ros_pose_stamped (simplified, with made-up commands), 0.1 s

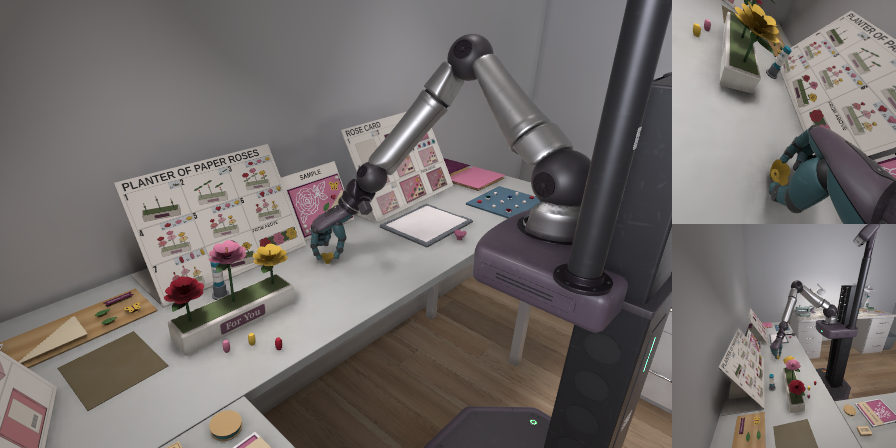R 542 194 25, 1 1 -100, 63 78 2, 18, tips 15 23 124, 15 67 126, 7 44 72, -10 40 64, -21 39 58. Base. Camera -281 906 645, 67 -60 -44, -68 -74 -2
pose: {position: {x: 0.5419, y: 0.1936, z: 0.0247}, orientation: {x: 0.332, y: 0.943, z: 0.008, w: 0.002}}
gripper: {position: 0.0177}
thumb: {thumb_x: 0.0150, thumb_y: 0.0228, thumb_z: 0.1240}
index: {index_x: 0.0150, index_y: 0.0674, index_z: 0.1255}
middle: {middle_x: 0.0066, middle_y: 0.0436, middle_z: 0.0718}
ring: {ring_x: -0.0095, ring_y: 0.0401, ring_z: 0.0637}
little: {little_x: -0.0211, little_y: 0.0392, little_z: 0.0576}
base: {forward: 0.0000, left: 0.0000, turn_left: 0.000}

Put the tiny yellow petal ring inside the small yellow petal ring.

pose: {position: {x: 0.5422, y: 0.1934, z: 0.0329}, orientation: {x: 0.332, y: 0.943, z: 0.009, w: 0.002}}
gripper: {position: 0.0150}
thumb: {thumb_x: 0.0151, thumb_y: 0.0242, thumb_z: 0.1243}
index: {index_x: 0.0152, index_y: 0.0651, index_z: 0.1257}
middle: {middle_x: 0.0065, middle_y: 0.0434, middle_z: 0.0722}
ring: {ring_x: -0.0096, ring_y: 0.0402, ring_z: 0.0635}
little: {little_x: -0.0209, little_y: 0.0391, little_z: 0.0572}
base: {forward: -0.0001, left: 0.0001, turn_left: 0.000}
